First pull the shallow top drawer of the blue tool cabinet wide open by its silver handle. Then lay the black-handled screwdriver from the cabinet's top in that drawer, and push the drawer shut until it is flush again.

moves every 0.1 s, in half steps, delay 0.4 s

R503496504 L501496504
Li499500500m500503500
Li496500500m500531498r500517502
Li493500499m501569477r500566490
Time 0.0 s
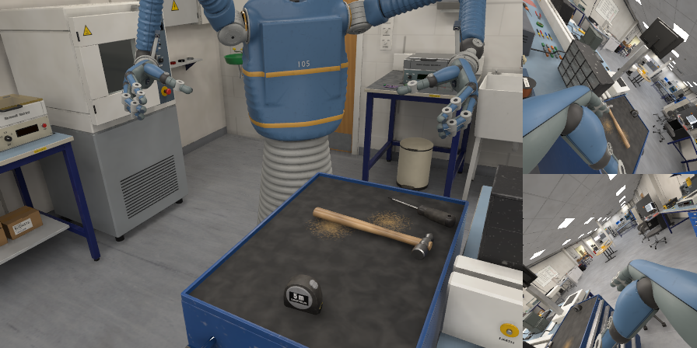C524 R418572574572537442437501423153t526483696i537667699m507668700r478668694e424454640 L613581538409534476466473590153t526517696i537333699m507332700r478331694e692499676

Li492500499m503584440r502592454
Li494499499m503559434r504576417
Lm502524455r504533429
Li499500500
Lm501501491r500500490
Rt500501500i500499500m500499500r500499500 Lm501500493
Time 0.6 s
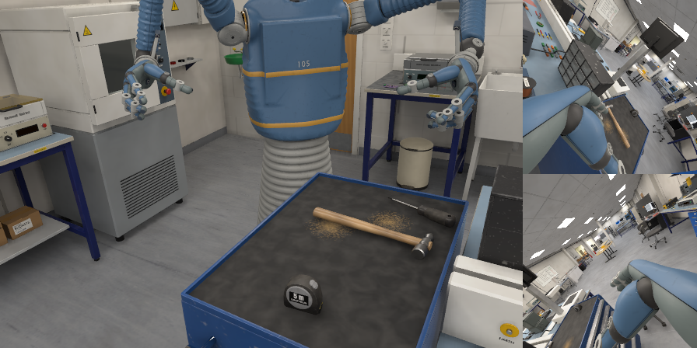C524 R418572574572537442437501423153t526483696i537667699m507668700r478668694e424454640 L613580538409535476466473590121t526517696i530333698m508406671r478402679e692499676

R512510500503502495500t500509502i500491501m500491500r500491500 L503498504r500500499
R530530495510504488500t500512502i500487501m500488500r500488500 Lm500500498
R551558487519506478500t500515501i500487500m500488500r500488500
R568578482523508472500t500511500i500488500m500488500r500488500
R580592480529508467500t500509499i500488500m500488500r500488500
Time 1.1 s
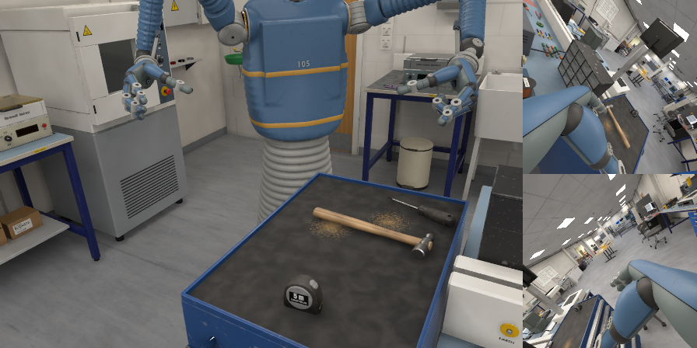C524 R418572574572537442437501423153t526483696i537666699m507668700r478668694e424454640 L613580538409535476466473590110t526518696i527333697m511430622r482436607e692499676

R584598479531510466500t500511500i500487500m500488500r500488500e503548451
R586600479533510466500t500512500i500488500m500488500r500488500e507550448
R588600478533510466500t500512500i500488500m500488500r500488500e507554448
R588602478535510465500t500510500i500488500m500488500r500488500e505558450
R588602478535508465500t500509500i500488500m500488500r500488500e503560451
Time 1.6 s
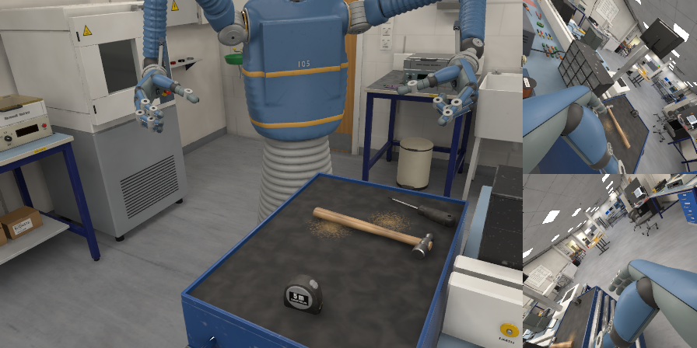C524 R427583571575533443436519426118t527503698i537645700m507648700r478648694e423459636 L613581538409535476466473590110t526518696i527333697m511430620r482436607e692499676

R588602480535508465500t500510500i500488500m500488500r500488500e503564451
R588602480535508465500t500509500i500488500m500488500r500488500e503568451
R588602480535510467500t500509500i500489500m500488500r500488500
R586602479535510467500t500509500i500495500m500490500r500495500
R588602478535510467500t500510500i500497500m500495500r500495500
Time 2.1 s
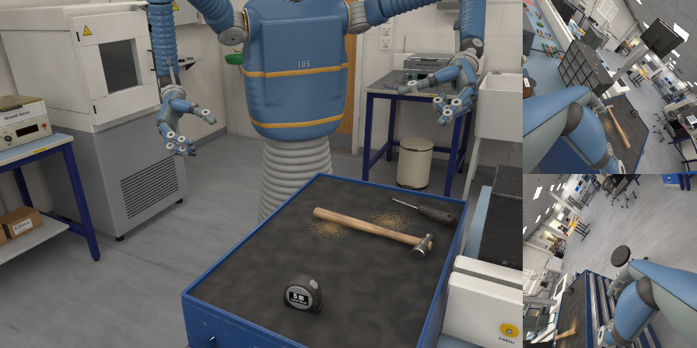C524 R444604565580524444441550437081t527520698i537625700m507628700r478628694e420471627 L613581538409535476466473590110t526518696i527333697m511430620r482436607e692499677

R592602478533508468500t500502500i500497500m500499500r500496500e506586454
R593600475533508468500t501510498i500492499m500496499e516586453
R596596471533508468500t500502500i500499500m500499500r500499500
R598588467535508467500t500511498i500496499m500497499
R599578464535508467500t499500501i500504501m500501501
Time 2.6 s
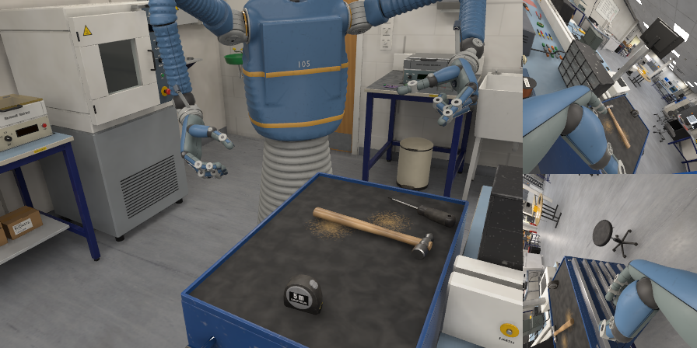C524 R462624560581515444454576454051t527534698i537611700m507611700r478614694e417487618 L613581538409535476466473590110t526518696i527333697m511430620r482436607e692499677

R599568462535508469500m500501500
R597556461535508469500e524564473
R590544460533508470500i500501500e515558481
R583534461530506472500t500499500e491560494
R569524466526506477500e468562506
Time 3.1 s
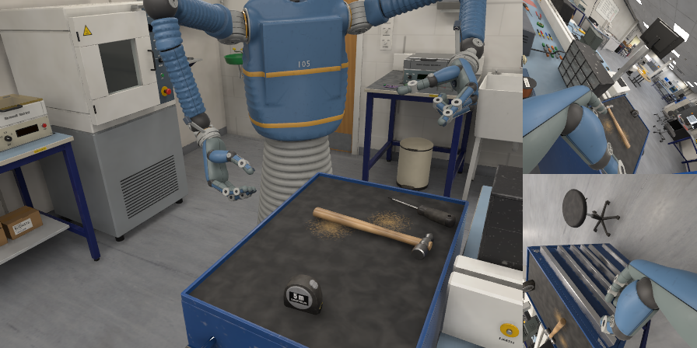C524 R481643553581506442474593473038t527544697i537606699m507609699r478611694e417506611 L613581538409535476466473590110t526518696i527333697m511430620r482436607e692499677

R556514470521504482500e456560514
R537506479514502489500e464546512
Re479530508
R508498497
hold
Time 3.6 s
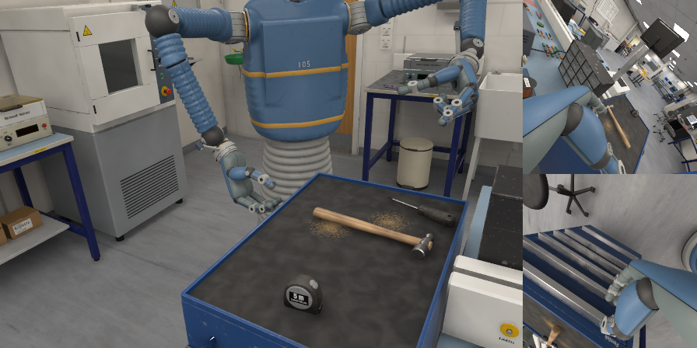C524 R499652544578500438495600494044t526540698i537610700m507610699r478611694e416519609 L613581538409535476466473590110t526518696i527333697m511430620r482436607e692499677

R502496502
hold
hold
hold
R501494504
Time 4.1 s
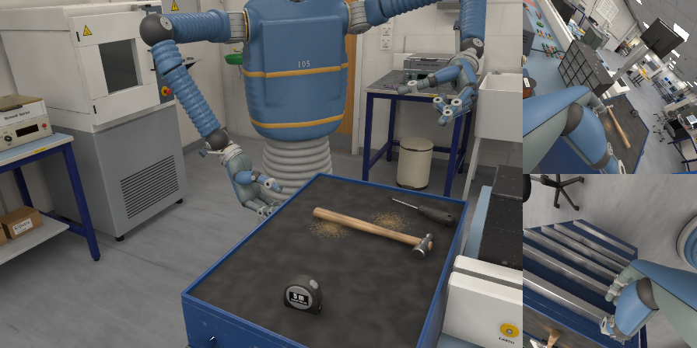C524 R503654541578500437500600500044t526540698i537610700m507610699r478611694e410525611 L613581538409535476466473590110t526518696i527333697m511430620r482436607e692499677

R501492504
hold
R501494504
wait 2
R519496491e507518495
R535496480e511524492
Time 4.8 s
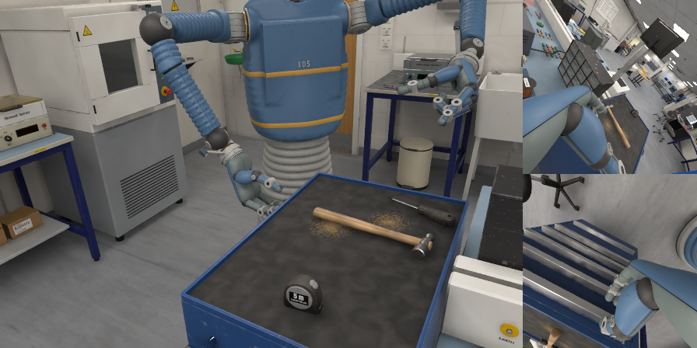C524 R504653541578500437500600500044t526540698i537610700m507610699r478611694e410524611 L613581538409534476466473590110t526518696i527333697m511430620r482436607e692499677

R545496470e522528486
R548496471t500505500i500495500m500497501r500496500e524526486
R542498474t500512500i500488500m500489501r500488500e526520485
R537496479i500494500m500488500
R526496487t500505500i500494500m500494500r500495500
Rt500501499i500497499m500499499r500498500
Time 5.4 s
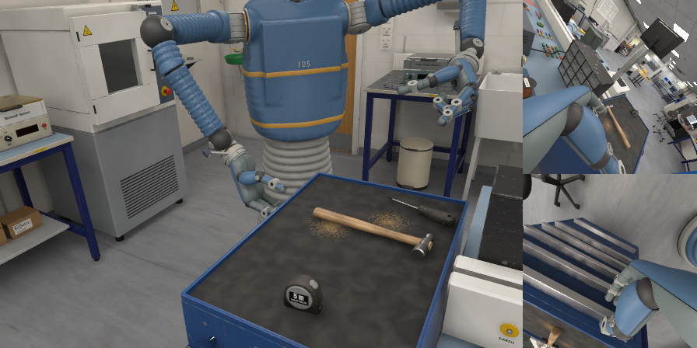C524 R509653538578500437500600500044t526540698i537610700m507610699r478611694e412527609 L613580538409535476466473590110t526518696i527333697m511430620r482436607e692499677

Rt501505498i500493499m500498499
Rt500502499i500498499m500498499r500495500
R500496502t501510498i500494499m500496499r500494500
Rt502520494i500489496m500494498
Rt503528491i500485495m500493497
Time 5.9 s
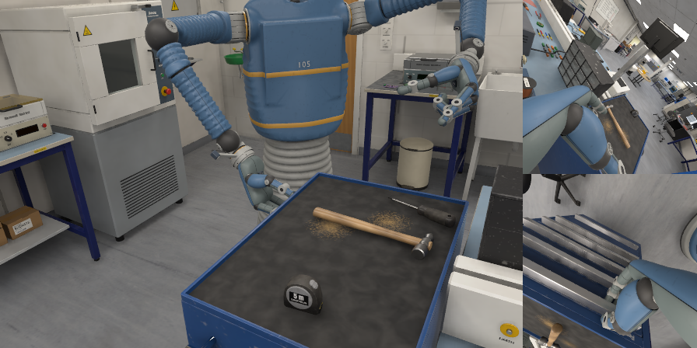C524 R514653534578500437500600500023t526550698i537599700m507599700r478600694e415528608 L613581538409534476466473590110t526518696i527333697m511430620r482436607e692499677

Rt502525491r500495498
Rt502524492i499484495m500496499
hold
Ri499483494
hold
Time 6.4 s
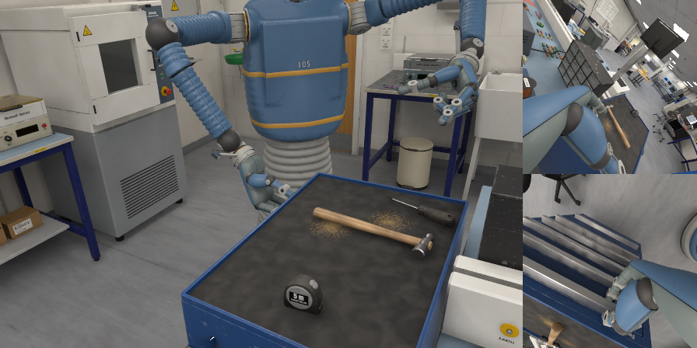C524 R515653534578500437500600500011t527557696i537595699m507593697r478594694e415528608 L613580538409534476466473590110t526518696i527333697m511430620r482436607e692499677

hold
R488502510 L497500492496504490500t500492502i500508503
R476502516 L493504481493510481500t500489502i500512503
R462502527 L490506467489516470500t500490501i500511502
R445502536 L487510460485520462500t500488500i500513500
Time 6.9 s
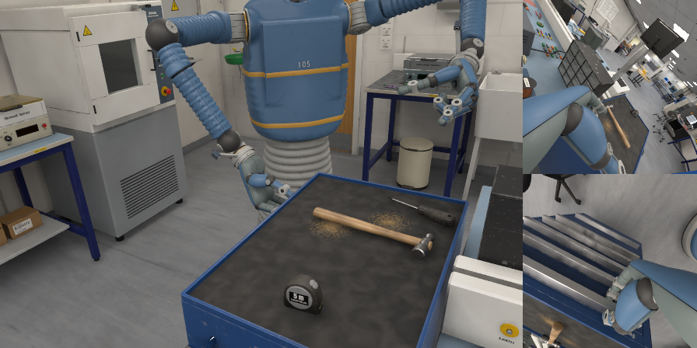C524 R515652534578499437501600499010t527558696i537595699m507591697r478593693e415529608 L613581538409534476466473590110t526518696i527333697m511430620r482436607e692499677

R418502553t503525491m500495498 L484510456484522458500t500490500i500510500
R390502570 L482510456482522456500t500489500i500510500
R372500579e392502570 L478510455482520456500t500489500i500510500
R370500582e392502578 L480512455482520456500t500490500i500510500
R372500579e390506588 L483516452484520454500t499490500i499510500
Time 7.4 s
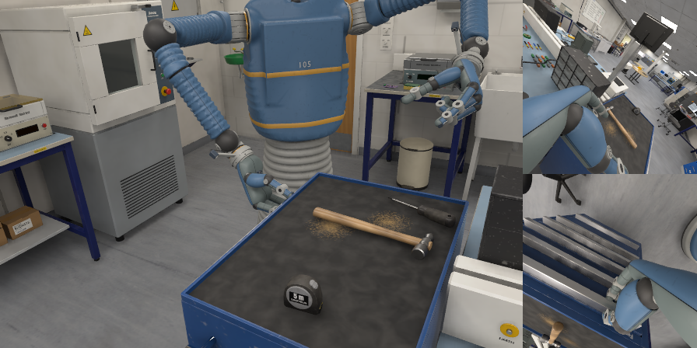C524 R512652536578498437501600499010t527558696i537596699m507592698r478593694e412529609 L613583533414547482471484594084t527501698i527351700m511430620r482436607e687496672

R374500579 L488518453484520454500t499491500i499510500
R372500579 L488516453482520456500t500491500i500510500
R370500582 L486514456482520456500t500491500i500511500
R368500582 L484514458482520456500t500491500i500512500
R372498579 L484514458482520456500t500491500i500506500
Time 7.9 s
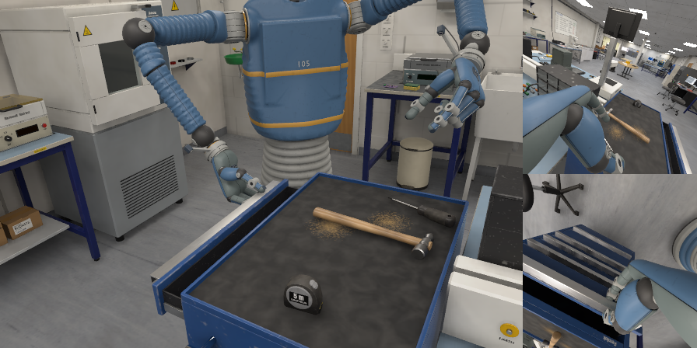C524 R488652551578499437501600499009t527559696i537596699m507591697r478593693e392528624 L609588524429569488485502599061t526485698i526367700m511430620r482436607e673492660

R387500571 L486514464483518462500t500491500i500505500
R405500561e465484565 L491514469486514468500t501495499i501510498m500500498r500500498
R422500552e504456499 L493512473487512472500t500498500i500503500m500499500r500500499
R427500547e540426440 L495512472487512474500t500498500i500499500m500500501r500500501
R423500548e573412396 L491512471487514470500r500500501
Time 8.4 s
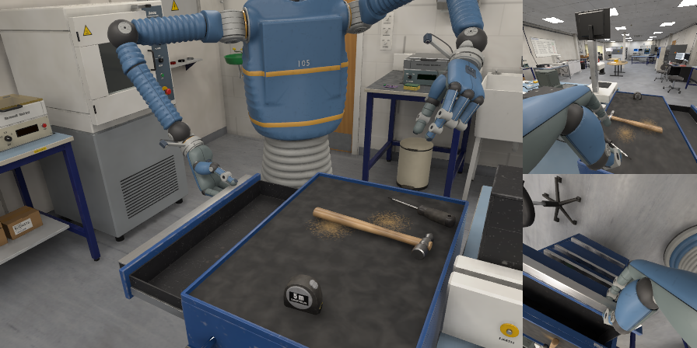C524 R464652566578499437501600500009t527559696i537596699m507591698r478593693e370530649 L607592514450586489504515599039t526471698i527382700m511430620r482436607e660491651

R420500551e597416371 L489514470486516468500
R421498548e622434353 L484516468484518464500
R432498542e632460353 L484520468483520460500
R454498528e608484386 L484526466483520458500
Re567498431 L484530466482522456500
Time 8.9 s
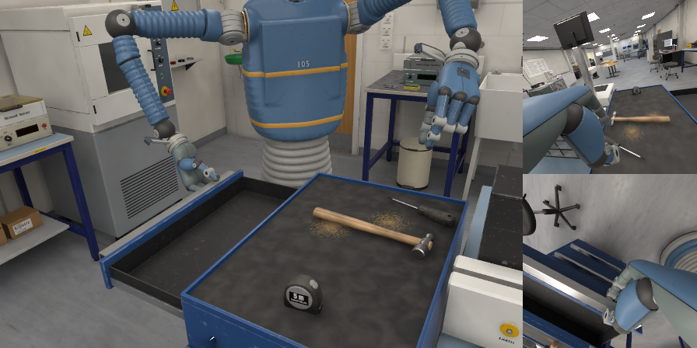C524 R449652576578499437501600499008t527559696i537596699m507591697r478593693e369521652 L607596508467593485518521596032t526466698i527385700m511430620r482436607e651492646

R491498506 L484530468482522456500
L485530470482522456500
L485532472482522456500
L487534474482522456500
L488536476480522457500
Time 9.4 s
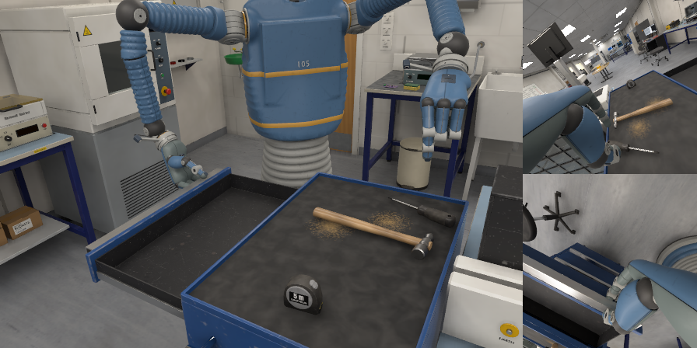C524 R439652582578499437501600499008t527559696i537596699m507591697r478593693e388513630 L604601500491597478538524589032t526466698i527385700m511430620r482436607e641495640

L488538478480522457500
L489542482482522456500
L489542482482522456500
L489542484483522458500
L489544486483522458500
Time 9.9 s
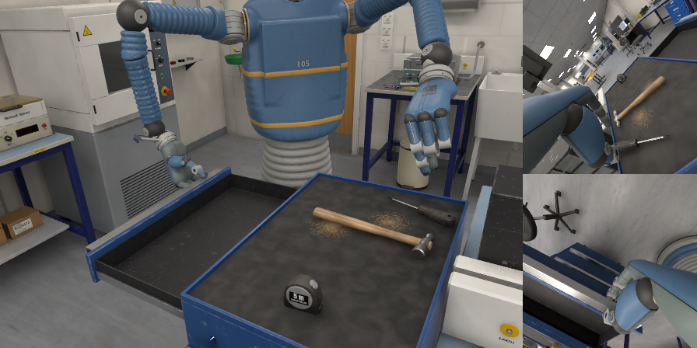C524 R439652582578498437501600499008t527559696i537596699m507590697r478593693e388513629 L603608493515593466558520579032t526466698i527384700m511430620r482436607e631500636

L492542487483520462500
L494538489486518466500
L497532494489516471500
L497522496490512477500
L498514500493508485500
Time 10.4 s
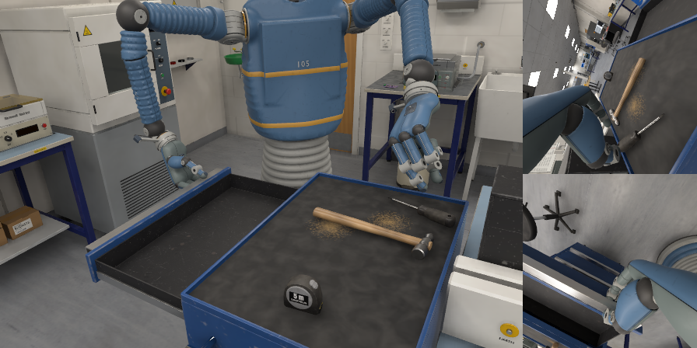C524 R439652582578498437501600499008t527560696i537596699m507590697r478593693e388513629 L601617488535580451573509567032t526466698i527384700m511430620r482436607e623506632

hold
hold
hold
hold
hold
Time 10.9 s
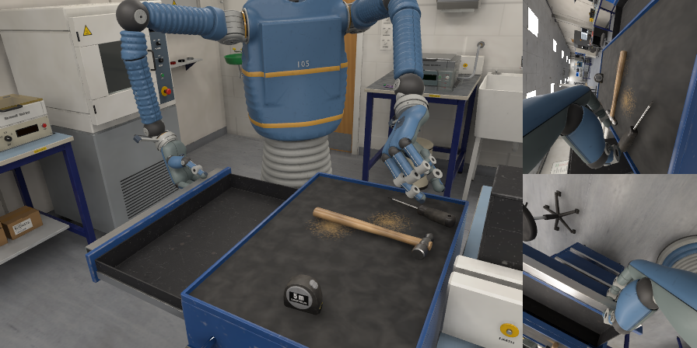C524 R439652582578498437501600499007t527560695i537596699m507590697r478593693e388513629 L601622485543570442580500560032t526466698i527384700m511430620r482436607e618510631

hold
L503494506
L503492508
hold
L503494506
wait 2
L511516494500504500500
L520532484500508500500
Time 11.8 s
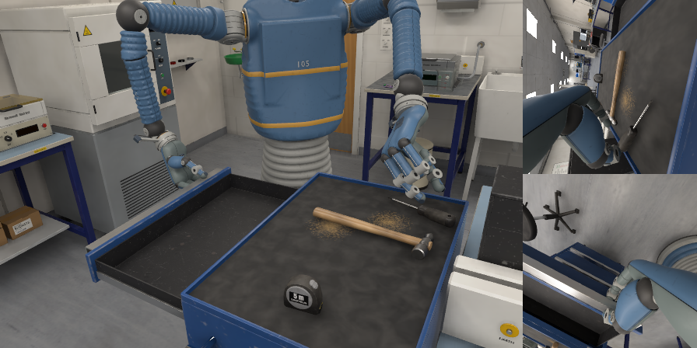C524 R439652582578498437501600499007t527560695i537596699m507590697r478593693e388513629 L601622486543569442580500559032t526466698i527384700m511430620r482436607e618510631

L522548486
R498500502 L519552491
L510544498
L503536504t500495500i500505500
L501528504t500494500
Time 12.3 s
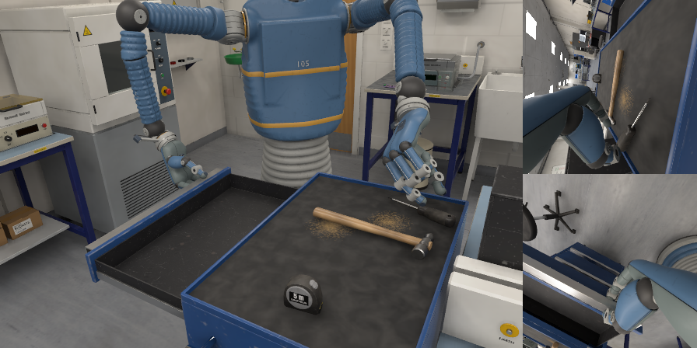C524 R438652582578498437501600499007t527560695i537596699m507590697r478593693e388513629 L602625484542570442582499558032t526466698i527384700m511430620r482435607e619513630

L501524506t500495500i500505500
L503518504t500496500i500506500
Lt500501500i500501500
L501500504t500493499i501508499m500500498r500500498
Rt502523492i500482494m501498499 Lt500497500i501504500m500499500r499500500
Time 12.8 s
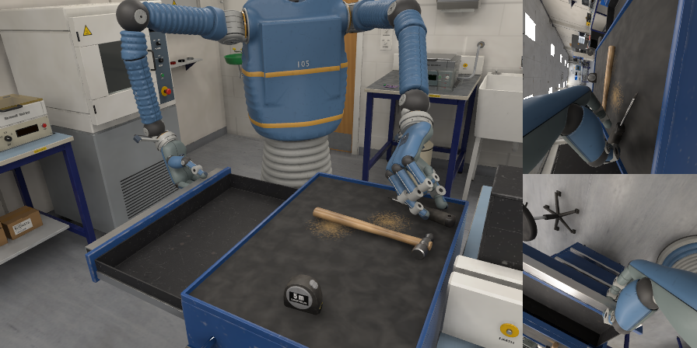C524 R439652582578498437501600499007t527560695i537596699m507590697r478592693e388513629 L603634483541569441582499557025t526461698i527388700m511430620r482435607e623524629

Lt500496500i500505500r500500501
Lt500497500i500504500r500500501
Lt500496500i500505500
Lt500496500i501505500
Lt499500500i500501500
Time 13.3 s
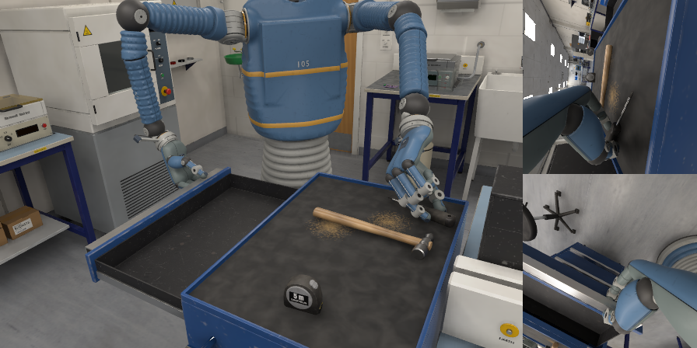C524 R439652582578498437501600499007t527560695i537595699m507590697r478592693e388513629 L604636483541569441582500557017t527455698i529396700m511430619r481436606e623526629

Lt501489497i502511497m500501497r500500497
Lt502478493i503522492m500501495r500500495
Lt503470490i505528489m500501495r500500495
Li505527490m500500495r500500495
Li505528491m500500495r500500495
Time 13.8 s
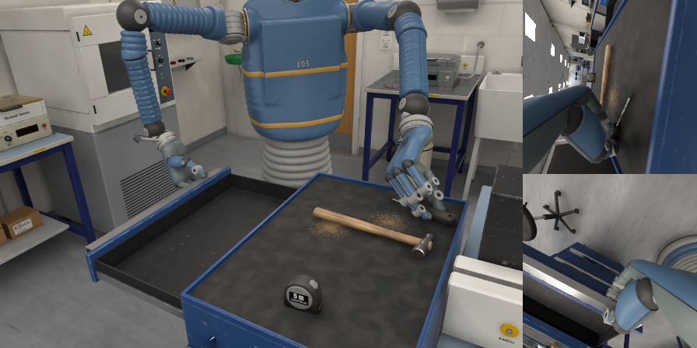C524 R439652582578498437502600499007t527560695i537595699m508590697r478592693e388513629 L604636483541569441582500557013t526453698i529400700m511429620r481435606e623526629

Lt503471491i504528490m500500495r500499495
Lm500500495r500499496
Lm500500495r500499496
Lt504471491m500500495r500499496
Lm500500495
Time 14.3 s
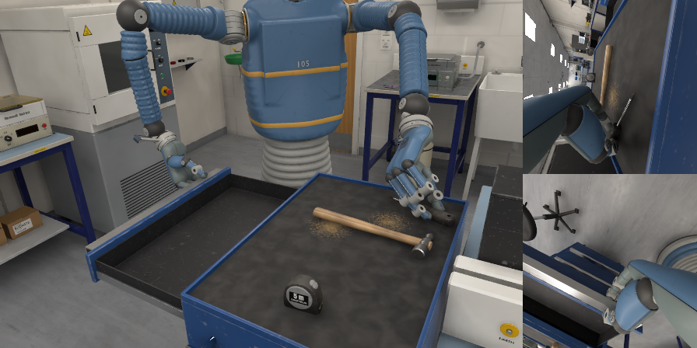C524 R439652582578498437502600499007t527560695i538595699m508590697r478592693e389513629 L604636483541569441582500557009t526451697i530402700m511430611r481435598e623526629

Lm500499496r500498497
L499496504
hold
hold
L497468507500504500500
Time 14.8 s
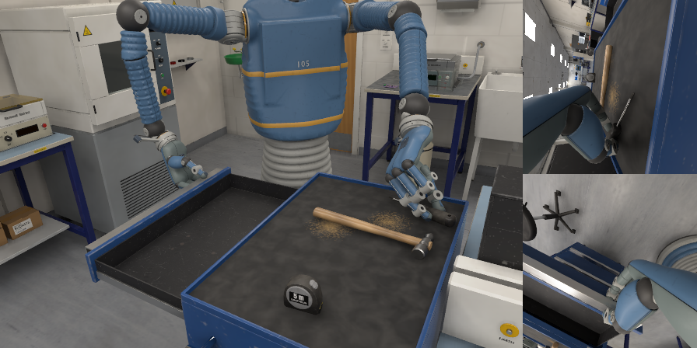C524 R439652582578498437502600499007t527560695i538595699m508590697r478592693e389513629 L604636483541569441582500557009t526451697i529402699m511430603r481433592e623526629

L492440510500508500500
L474408515500512500500
L452392525500518502500
L419408539500522502500
L395434549502526502500
L376466554502528500500
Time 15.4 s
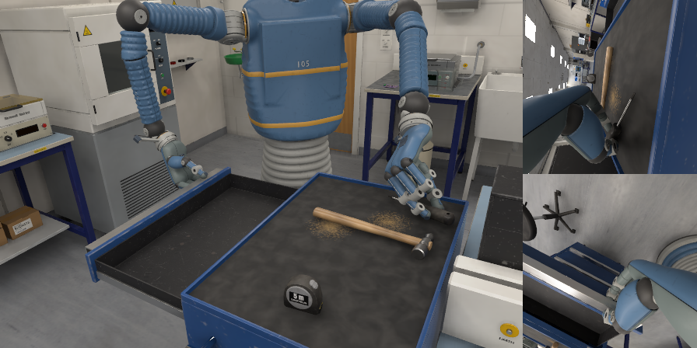C524 R439652582578498437502600499006t527560695i538595699m508589697r478592693e388513629 L603633483540569440583500555010t526451697i529402699m511429602r481432590e624524629

L368486556502530500500
L364494558500530500500
L362498559500528502500
Rt503522493i499482494m500499500 L362498559500528502500
L362500559500528502500
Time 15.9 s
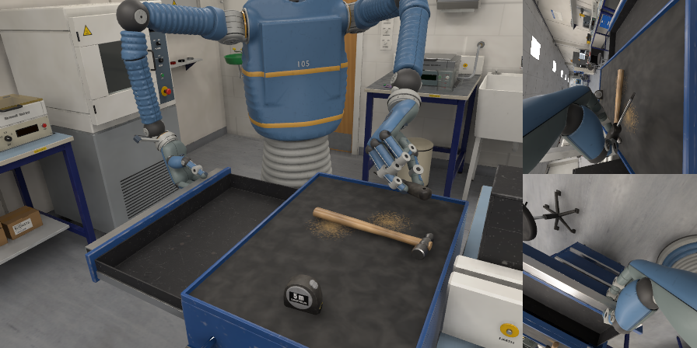C524 R439652582578498437502600499006t527560695i538595699m508589697r478592693e388513629 L587618490531569435590500543010t526451697i529402699m511429602r481432590e628510632

L362500559500528502500
L360500559500528502500
L362502561502528502500
L362500561502528502500
L364500558500530502500t505471491i505527490m500499499r500499500
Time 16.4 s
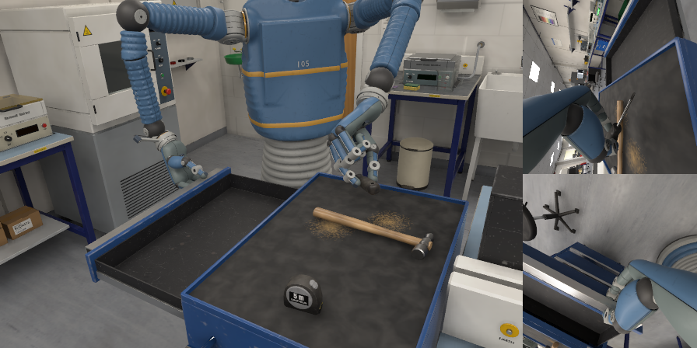C524 R439652582578498437502600499007t527560696i537595699m508590697r478592693e388513629 L559618501518569430597499525010t526451697i529402699m511429602r481432590e625508632

L362500559500530502500
L364502558500528502500
L364508558500528502500
L368520558500528502500e449568487
L374536555498528502500e449590485
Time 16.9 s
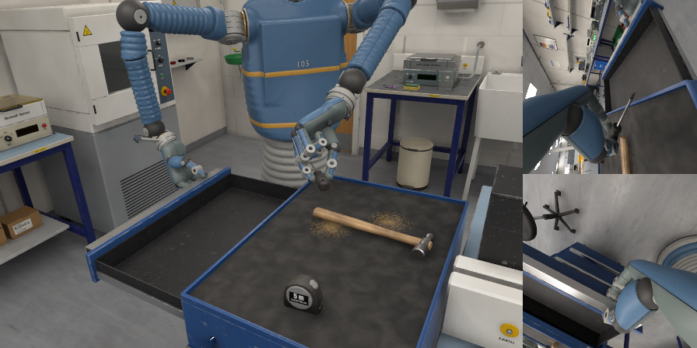C524 R439652582578498437502600499007t527560696i537595699m508590697r478592693e389513629 L531619512505570428600499506010t526451697i529402699m511429601r481432590e619510631

L385560551498526502500
L400584544498522502500
L425608534500518502500
L448624525498514502500
L469626518
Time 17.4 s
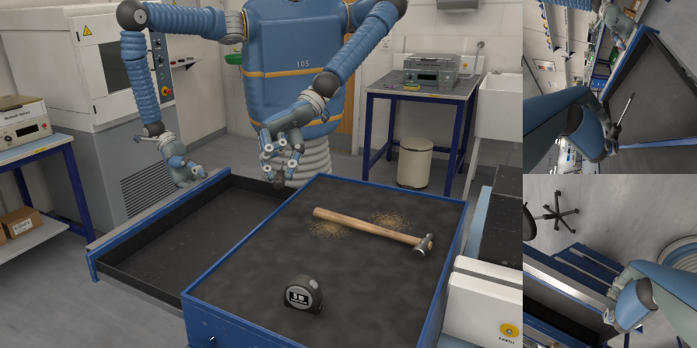C524 R439652582578498437502600499007t527560696i537595699m508590697r478592693e389513629 L504623523492570429599499487010t527451697i530402700m511428601r481431590e610518629

L482616513498506502500
L488596512498504502500
L494576509
L497554509498502502500
L501538506
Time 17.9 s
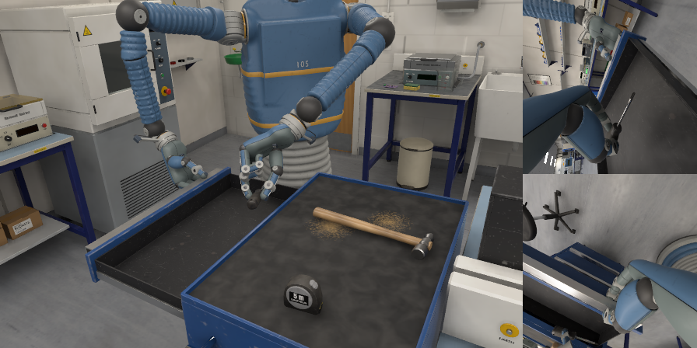C524 R439652582578498437502600499007t527560696i537595699m508590697r478592693e389513629 L487644529483570431597499475010t527451697i530402700m511428601r481431590e602542628

L503526504
L505520503500500500500
L503512504t505471490
hold
Rt504523492i499481493
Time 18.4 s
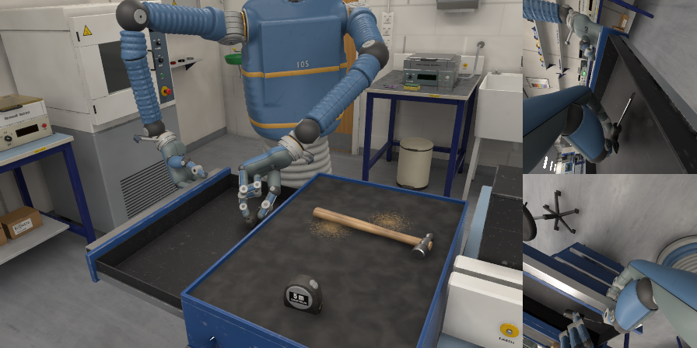C524 R439652582578498437501600499007t527560696i537595699m508590697r478592693e389513629 L485659530481569431596500473010t527451697i530402700m511428601r481431590e599559631

hold
hold
Lt504478494i502521493
Lt501492498i500507498
Lt500501500i500499500
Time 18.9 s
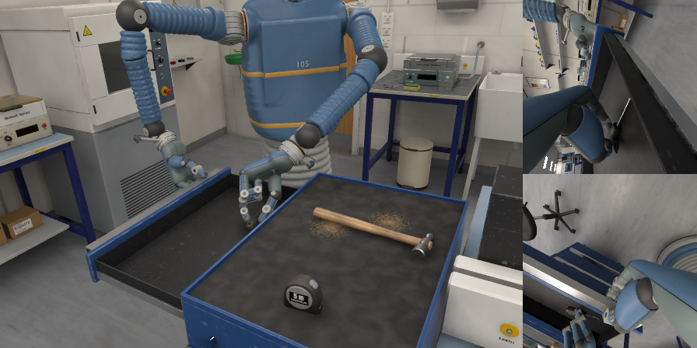C524 R439652582578498437502600499006t527560696i537595699m508590697r478592693e389513629 L485663530480569431596500473010t527451697i530402700m511428601r481431590e599563632

L501496504t500502500i501498500
Lt500503500i501497500
Lt500504500i500497500
Lt500506500i499494500m500502508r500503507
Lt500503500m500503512r500502508
Li499497500m500503512r500502509
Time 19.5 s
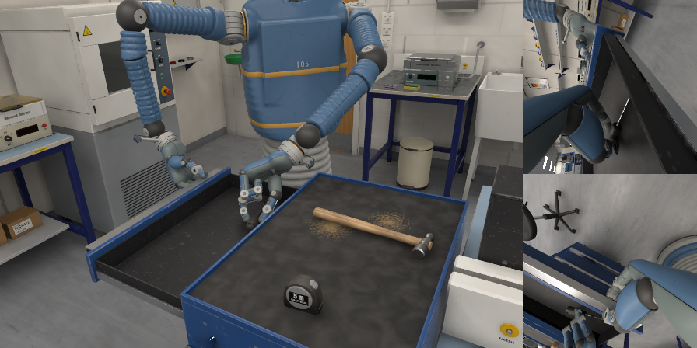C524 R439652582578498437502600499006t527560696i537595699m508590697r478592693e389513629 L485663530481570431596500473013t527453697i529399700m511428601r481431590e599563631

Li499499500m500500503r500501508
L501490504t500505500i499495500m499500504r500502507
L501470504t499510501i498490500r500501505
L503442504m500500504
L506408501m500499503
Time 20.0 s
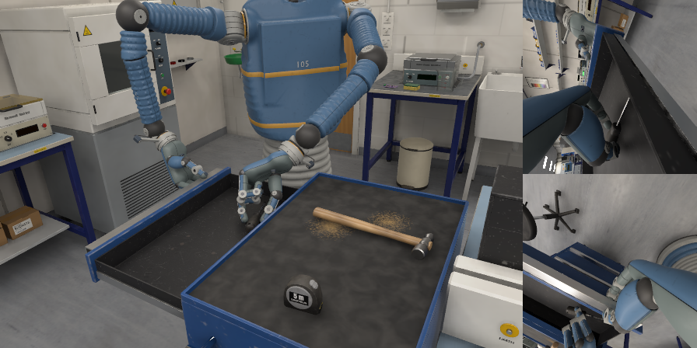C524 R439652582578498437502600499006t527560696i537595699m508590697r478592693e389513629 L485663530481570431596500473020t527458697i529392700m511431612r481434598e599563632

L510384498m500499503
L519372493
L528368485m500499502
L537376479
L544388476
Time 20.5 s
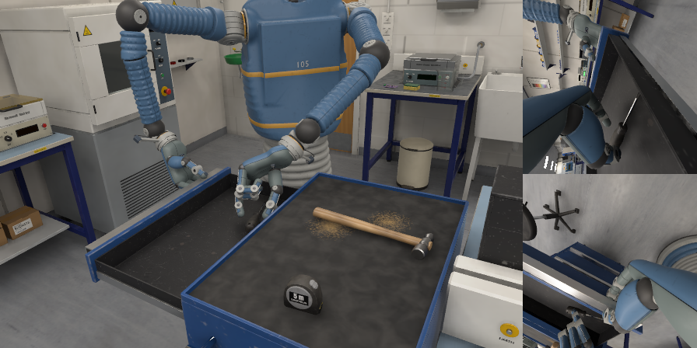C524 R439652582578498437502600499006t527560696i537595699m508590697r478592693e389513629 L485656530481569430596500473035t526467698i527382700m511431617r481435606e601556630

L544406476
L541422479
L530448485
hold
hold
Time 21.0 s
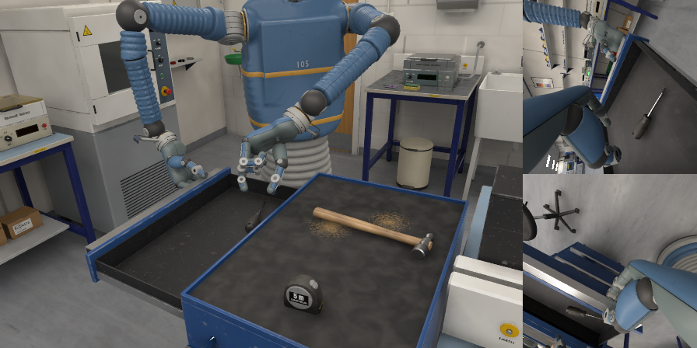C524 R439652582578498437502600499006t527560696i537595699m508590697r478592693e389513629 L490633527481569431596500473036t526468698i527382700m511430620r481435606e607536628

hold
hold
hold
hold
hold
